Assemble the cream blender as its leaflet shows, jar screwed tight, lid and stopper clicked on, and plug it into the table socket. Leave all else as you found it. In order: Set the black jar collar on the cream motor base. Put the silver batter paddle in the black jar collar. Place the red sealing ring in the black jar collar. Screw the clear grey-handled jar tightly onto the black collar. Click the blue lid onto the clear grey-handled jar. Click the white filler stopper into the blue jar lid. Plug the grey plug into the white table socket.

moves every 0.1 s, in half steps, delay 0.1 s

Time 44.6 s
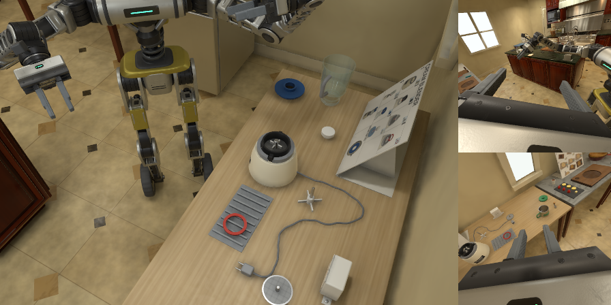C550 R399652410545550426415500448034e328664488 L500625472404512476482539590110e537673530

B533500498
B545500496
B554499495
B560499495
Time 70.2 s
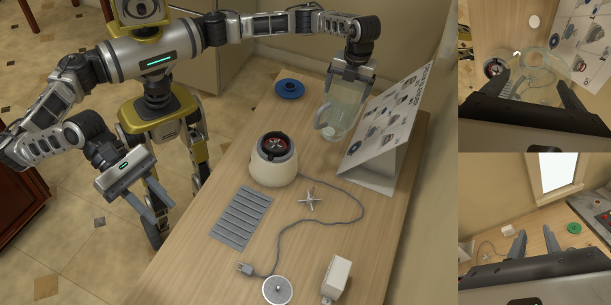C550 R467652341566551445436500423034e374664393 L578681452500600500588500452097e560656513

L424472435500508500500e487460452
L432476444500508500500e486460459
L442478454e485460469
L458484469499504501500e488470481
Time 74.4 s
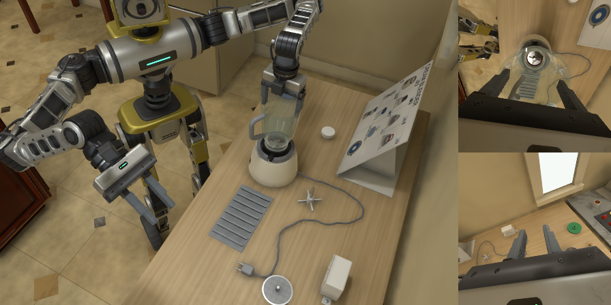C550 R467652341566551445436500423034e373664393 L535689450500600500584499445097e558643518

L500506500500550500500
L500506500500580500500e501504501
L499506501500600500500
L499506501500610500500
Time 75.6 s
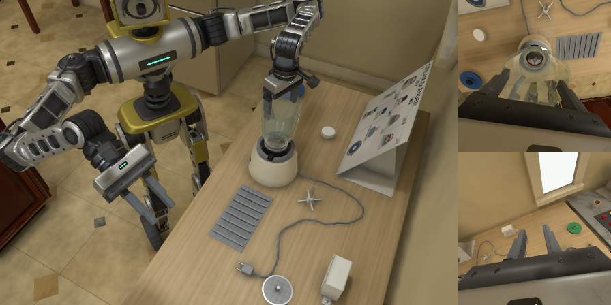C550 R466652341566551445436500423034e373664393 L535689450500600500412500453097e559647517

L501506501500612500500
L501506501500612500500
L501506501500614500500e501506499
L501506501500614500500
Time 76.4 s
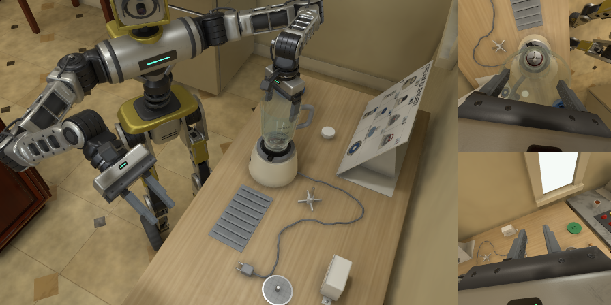C550 R467652341566551445436500423034e373664393 L535690450500600500460500592097e560651516

L501506501500614500500
L501506501500612500500e500504500
L501506501501612499500
L501506501500612500500
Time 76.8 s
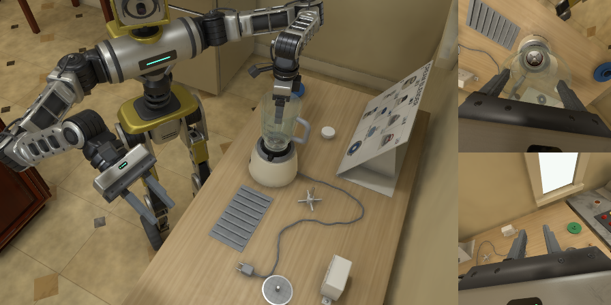C550 R466652341566551445436500423034e373664393 L535690450500600500540500591097e560652515

L501506501500612500500
L500506500500614500500e501504501
L500506500500610500500
L501506501500590500500
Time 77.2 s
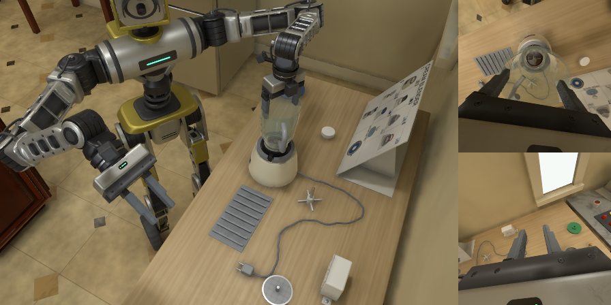C550 R467652341566551445436500423034e373664393 L535690450500600500595500532097e560653515

L501506501500566500500
L501506501500536500500
hold
hold
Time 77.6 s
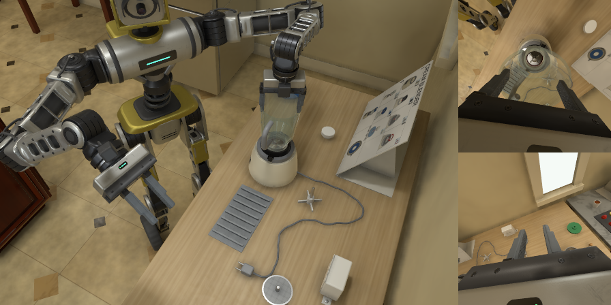C550 R466652341566551445436500423034e373664393 L535690450500600499600500493097e560654515

hold
L501504501500500500490
L501504501500500500490
L500506500500500500492
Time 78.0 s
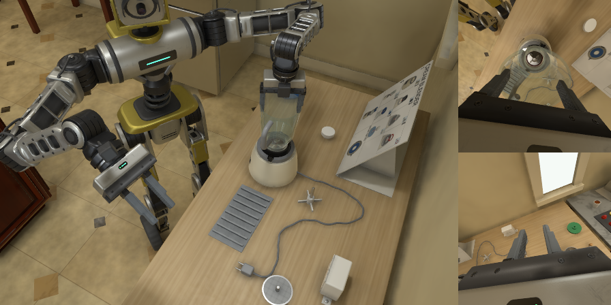C550 R467652341566551445436500423034e373664393 L535690450500600499600499493087e560654515

hold
hold
hold
hold
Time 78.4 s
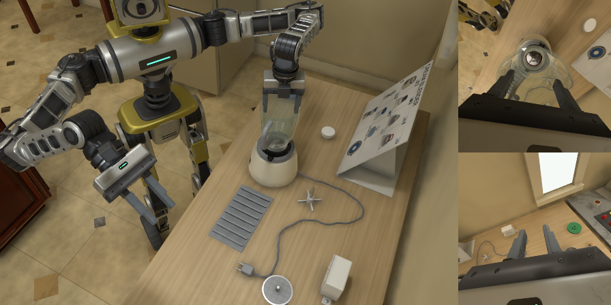C550 R467652341566551445436500423034e373664393 L535691450501600499600499493080e560654515

L500496500500482500500
L500494500501456501500
L500494500501426501500
L499498501500402500500e499490504
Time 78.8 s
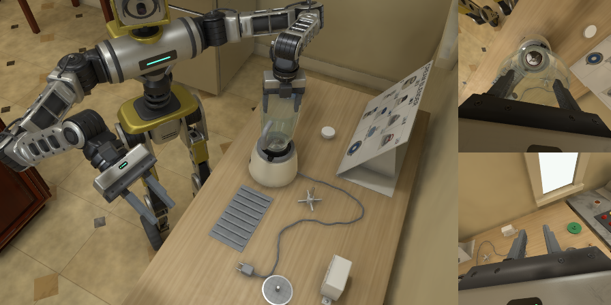C550 R467652341566551445436500423034e373664393 L535690450500600500599500515080e560654515

L499500501500390500500
L500500500500386500500
L501500499500386500500
L500500500500386500500e499492504
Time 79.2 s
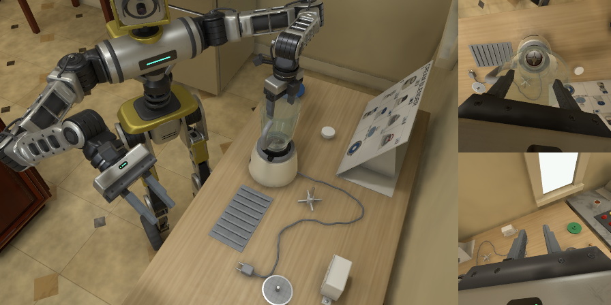C550 R467652341566551445436500423034e373664393 L535690450500600500558500581080e560652515

L500500500500386500500
L500500500500386500500
L500500500500386500500e499490504
L500500500500388500500
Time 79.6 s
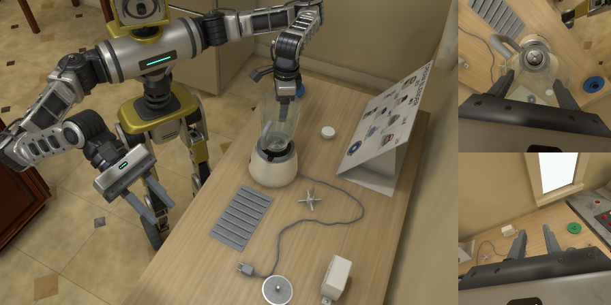C550 R467652341566551445436500423034e373664393 L535690450500600500478500598080e560651516

L500500500500388500500
L500500500500386500500
L500500500500386500500e497490503
L499500501500386500500
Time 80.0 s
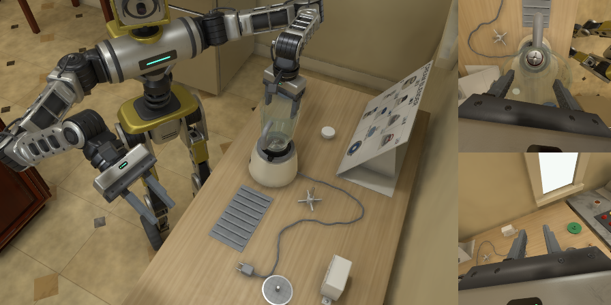C550 R467652341566551445436500423034e373664393 L535690450500600500413500549080e560649516

L500500500500386500500
L500500500500386500500
L500500500500386500500e497490503
L500500500500388500500
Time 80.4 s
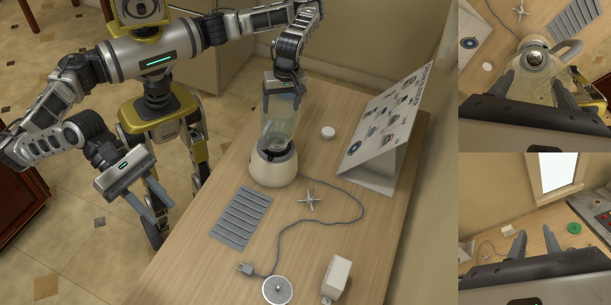C550 R467652341566551445436500423034e373664393 L535690450500600500405500468080e559648517

L500500500501406499500
L500500500500428500500
L500500500500458500500
L500500500500484500515
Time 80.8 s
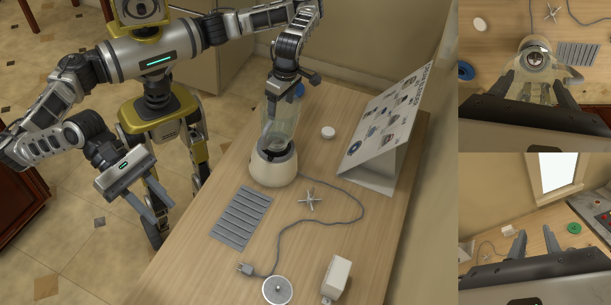C550 R467652341566551445436500423034e373664393 L535690450500600499442500419080e559647517

hold
hold
hold
hold
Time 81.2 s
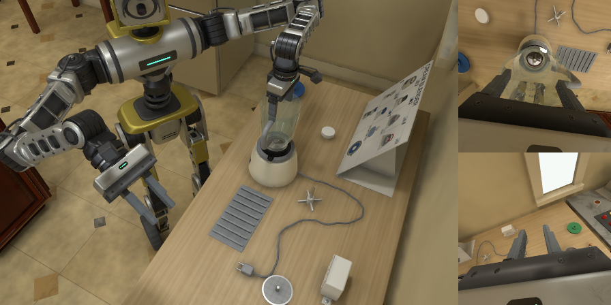C550 R467652341566551445436500423034e373664393 L535690450500600500445500417092e559647517

hold
L500500500500524500518
L500500500500548500500
L500500500500576500500e500500500
L500500500500596500500
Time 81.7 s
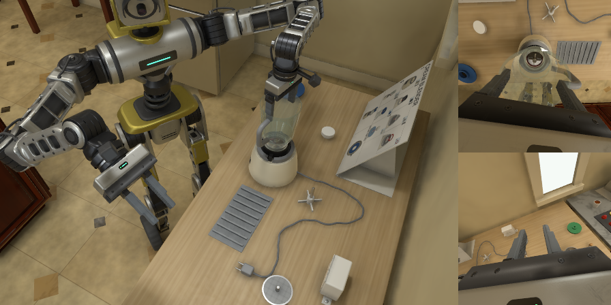C550 R467652341566551445436500423034e373664393 L535690450500600500421500439095e559647517

L500500500500606500500
L500500500500608500500
L500502500500608500500e501504501
L501502501500606500500
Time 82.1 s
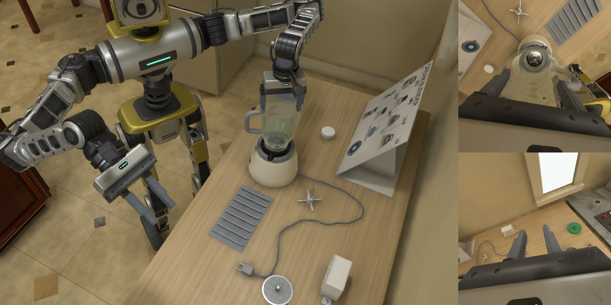C550 R467652341566551445436500423034e373664393 L535690450500600500401500513095e559649517

L501502501500606500500
L501502501500608500500
L501502501500608500500
L501502501500608500500e500502500
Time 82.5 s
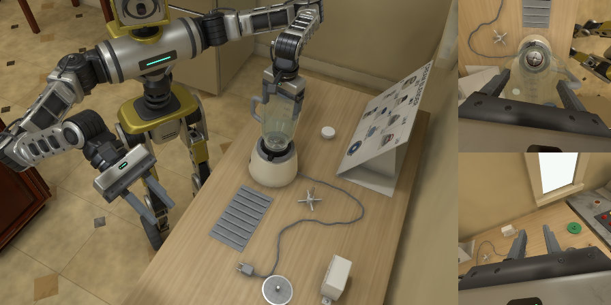C550 R467652341566551445436500423034e373664393 L535690450500600499440500580096e560651516

L500502500500606500500
L501504499500606500500
L501504499500608500500
L501506499500608500500
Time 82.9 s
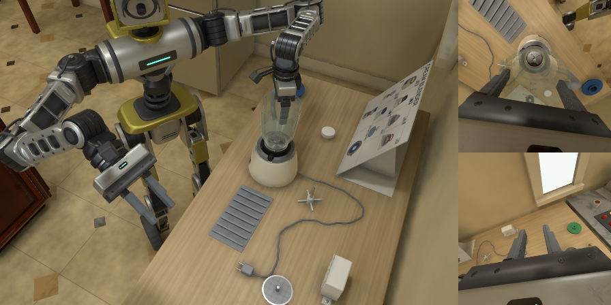C550 R466652341566551445436500423034e373664393 L535690450500600500515500599096e560652516

L501508499500608500500e501504501
L501510499500608500500e502502504
L501512499500606500500
L501514499500604500500
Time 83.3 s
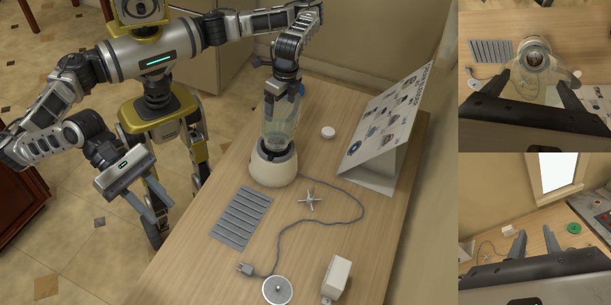C550 R466652341567550445436500423034e373664393 L535691450500600500581500558096e560653516

L503514497500586500500
L503516497500562500500
L501516499500534500500
hold
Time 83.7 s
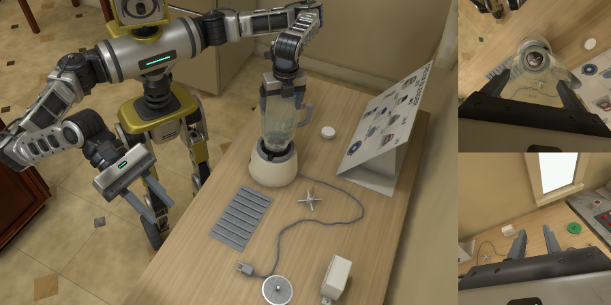C550 R466652341567550445436500423034e373664393 L535691450500600500598500518096e560654516

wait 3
L500506497500504500500
L499500499500500500490
L499498499500500500490
L500498500500500500490
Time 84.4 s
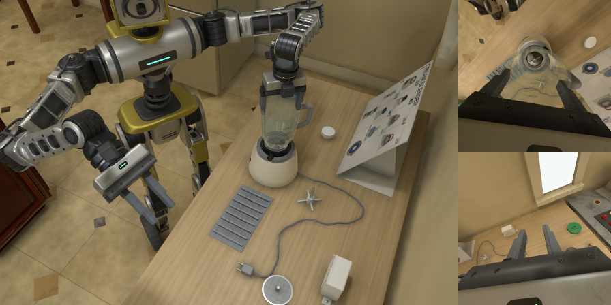C550 R467652341566551445436500423034e373664393 L535691450500600500598500519086e560654515

L500498500499502499495
hold
L499500499500500500500
hold
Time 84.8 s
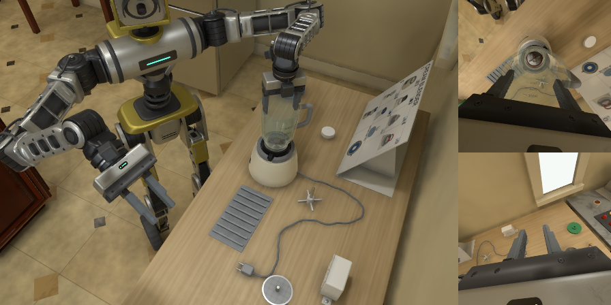C550 R467652341566551445436500423034e373664393 L535690450500600499598500518081e560654516

L500500500
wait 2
L500492500
L500484500
L497470500
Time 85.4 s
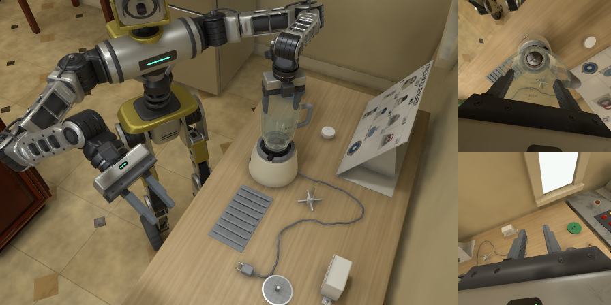C550 R467652341566551445436500423034e373664393 L535689450500600499598500518081e560653515

L494460500e496476496
L480454498e494472489
L465454497
L443458493
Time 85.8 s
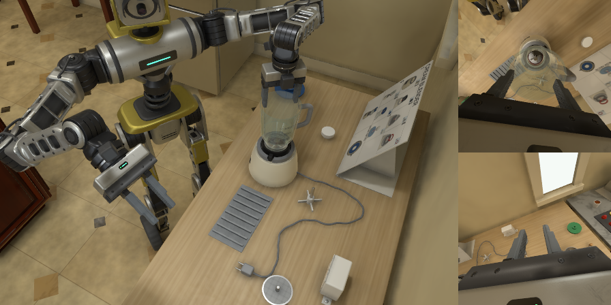C550 R467652341566551445436500423034e373664393 L532681450500600499598500518081e559648512

L429466491e486462465
L426476491e482456467
L433484492e482464469
L452490493
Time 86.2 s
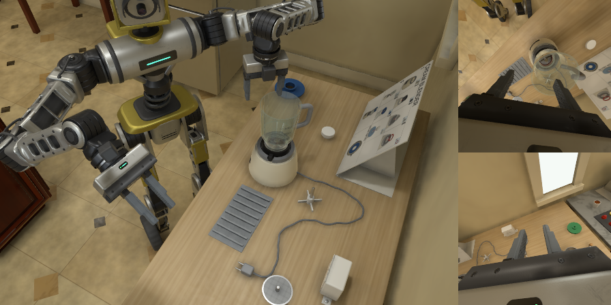C550 R467652341566551445436500423034e373664393 L518674448501600499598500518081e555640505

L470494497
L486496498
hold
hold
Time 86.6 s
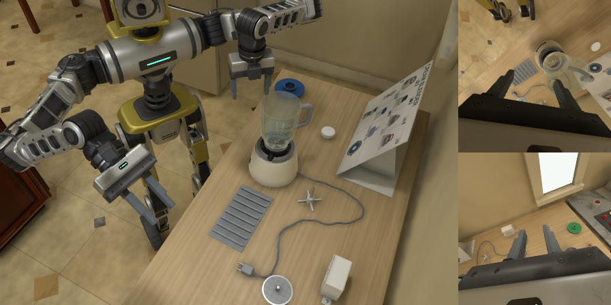C550 R467652341566551445436500423034e374664393 L512673448500600499598500518081e554639502

hold
B500500502
B502500510
B504500521
B506500532
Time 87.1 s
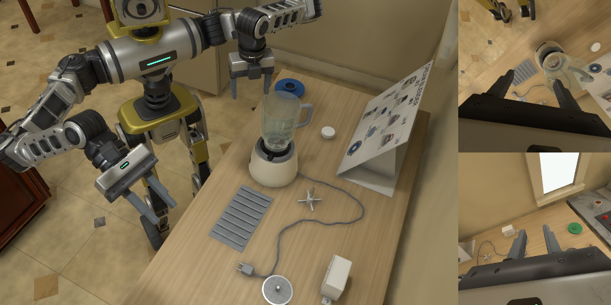C550 R470652341568550446438500422034e377664391 L513673449500600499598500520081e555639505

B507500542
R503500500 L501500501 B509501552
R504500501 L500500503 B511501560
B513501567
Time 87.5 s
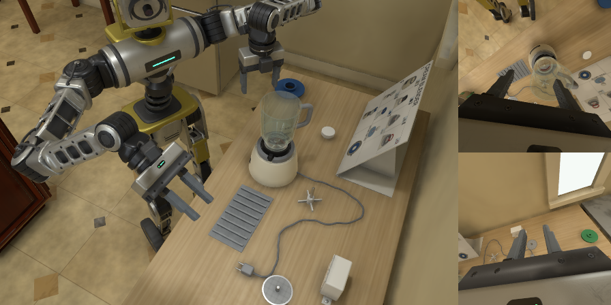C550 R493652345574551456449500414034e397664381 L522673458500600499594500533081e555639521

L501500501 B513501573
B514501577
B514501580
B514501581
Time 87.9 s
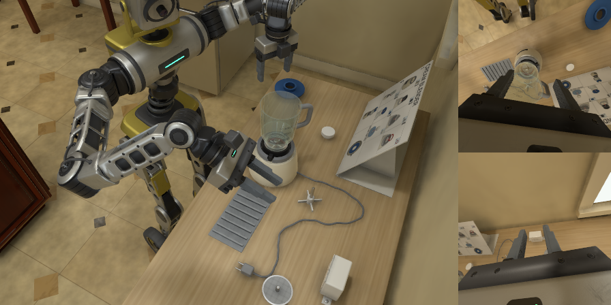C550 R530652358582551473469500405034e429664371 L533673474500600500585500553081e552639543

B514501580
B514501577
B513501574
B512501569
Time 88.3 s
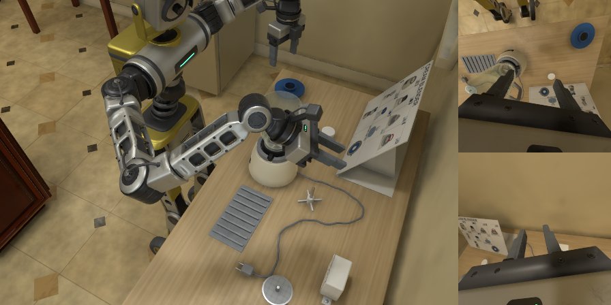C550 R565652380586551493492500400034e463664369 L541673493500600500570500571081e543639565

B511500562
B510500553
B508500544
R499500499 B506500535
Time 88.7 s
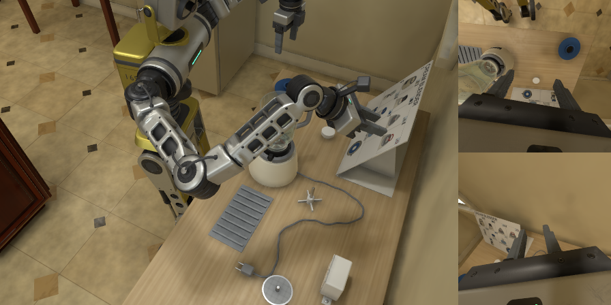C550 R587652401586551508509500400034e487664372 L544673509500600500557500582081e533639578

L500500500 B504500524
R497498497 L500500497 B503500513
R497500494
hold
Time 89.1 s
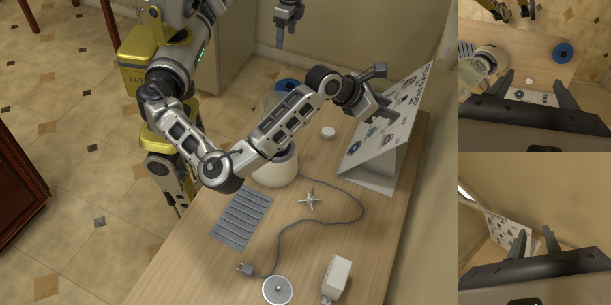C550 R594652410585551513515500401034e494664374 L544673514501600500551500586081e531639582

hold
hold
hold
hold
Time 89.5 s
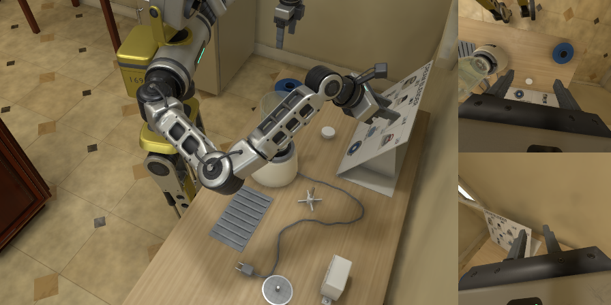C550 R594652409585551513515500401034e493664374 L544673514500600500551500586081e531639582

hold
L510504501500494500500
L523512502500486500504
L543522504500474500500
L560530507500462500500
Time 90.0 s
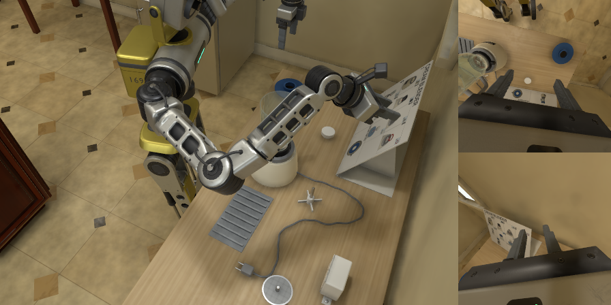C550 R594652409585551513515500401034e493664374 L547674514500600500545500589085e531640582

L575540510500450500500
L585550514500442500500
L587556518501440499500
L586558523501440499500e510516493
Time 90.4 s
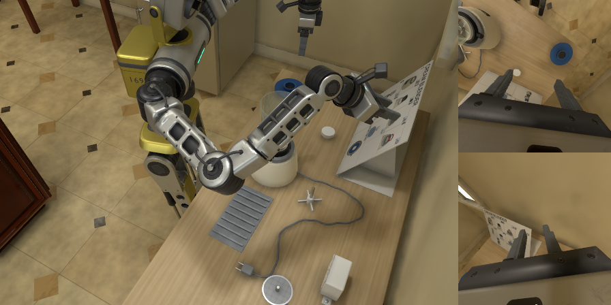C550 R594652409585551513515500401034e493664374 L564684517500600500509500600085e534645580

L582564527499438499500
L575568532499438499500
L561574538499440504500
L545576542493440510500
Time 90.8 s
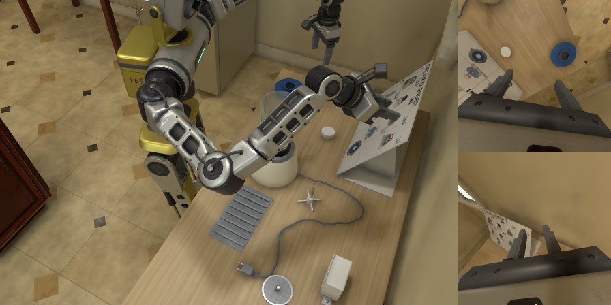C550 R594652409585551513515500401034e493664374 L580697523499600500464500593085e536650579

L528578549488440516500
L513578551482440519500
L493576551477442522500
L479570552470442524500
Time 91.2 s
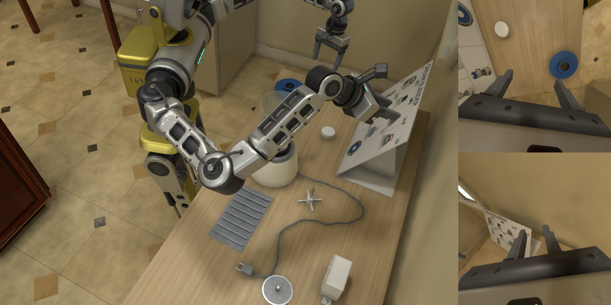C550 R594652409585551513515500401034e493664374 L585714533489599487428501569085e534660586

L466564551465442520500
L458560551462444517500e430532574
L449556548462444514500
L446550548461442510500
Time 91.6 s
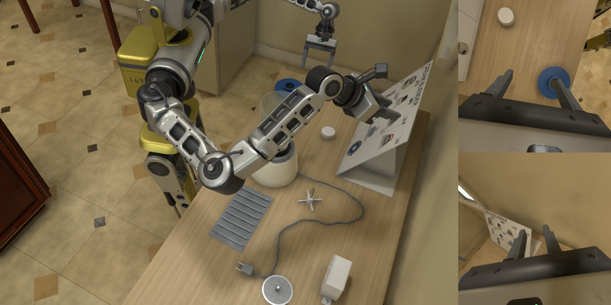C550 R594652409585551514515500401034e493664374 L578728544486589457405501533085e519667601

L442546547459444506500
L443542546459446503500
L449534540465450500500
L456528535472458498500
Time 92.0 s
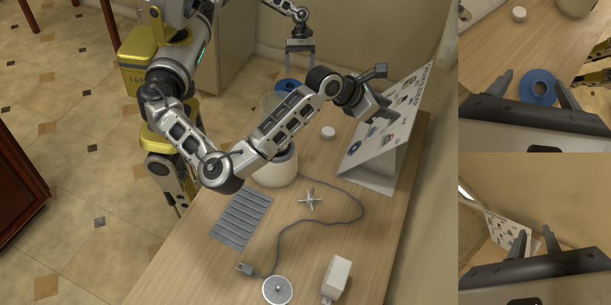C550 R594652409585551514515500401034e493664374 L566738554507572431400501491085e497669613

L468520525480470498500
L481512518486482498500
L492506509493492499500
hold
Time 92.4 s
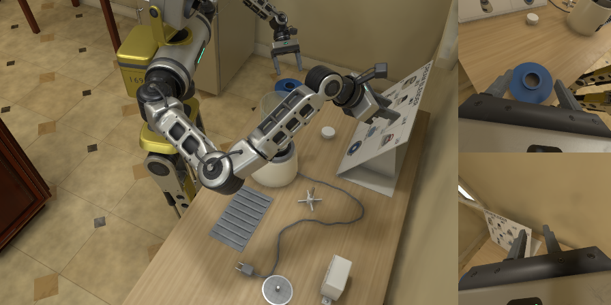C550 R594652409585551513515500401034e493664374 L560742559522562424404500472085e490667615

hold
L500500500500500500500
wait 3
L501506496
L503514491
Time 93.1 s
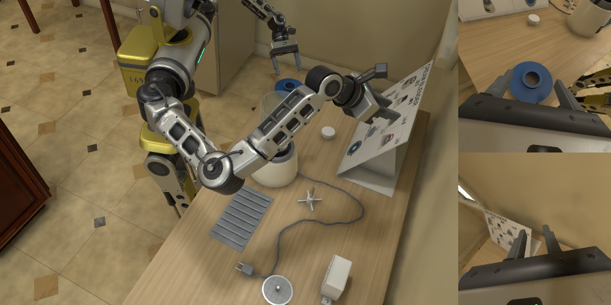C550 R594652409585551513515500401034e493664374 L560742559523561424404500471085e490667615

L504526484
L506536481
L506540479
L506538479
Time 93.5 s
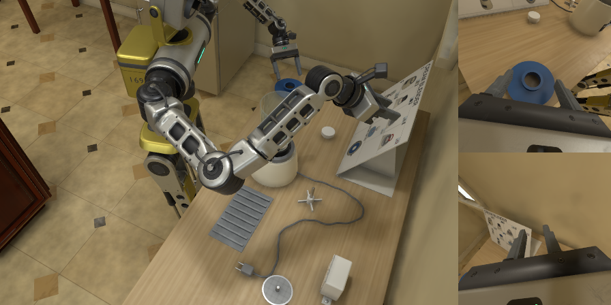C550 R594652409585551513515500401034e493664374 L561748555523561424404500471085e495670613

L505532483
L504526487
L503518491
L503512494
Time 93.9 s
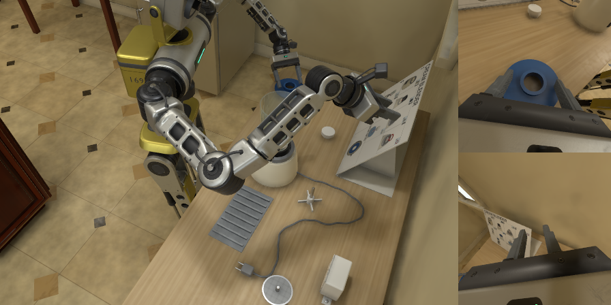C550 R594652409585551513515500401034e493664374 L562754552523561424404500471085e500672612

hold
hold
L500500500500500500460
L500500500500500500460
L500500500500500500460
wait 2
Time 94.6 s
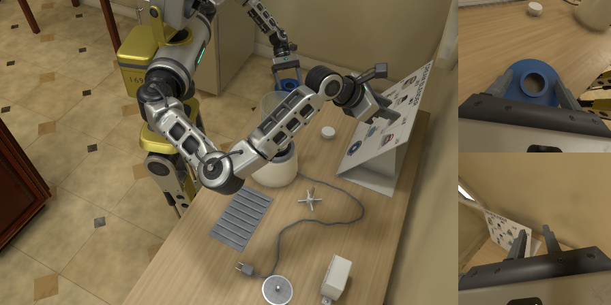C550 R594652409585551513515500401034e493664374 L562755551523561424404500471085e500672612

hold
L500500500501500501477
hold
L500502500500500500500
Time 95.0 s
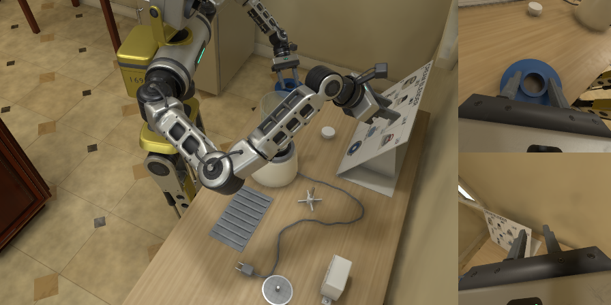C550 R594652409585551513515500401034e493664374 L562755551523562425404500471053e500672612

hold
hold
hold
L500488500
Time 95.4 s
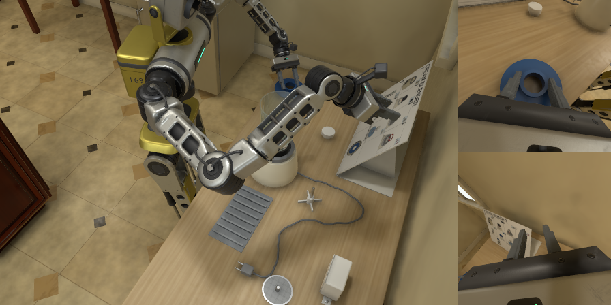C550 R594652409585551513515500401034e493664374 L562755551523561425404500471053e500672611

L500472500
L500448500
L500434500
L500442500
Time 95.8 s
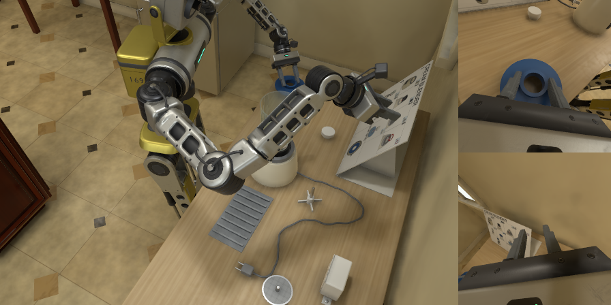C550 R594652409585551513515500401034e493664374 L562748551523562425404500471053e495669613

L501460499
L501480499
L500492500
hold
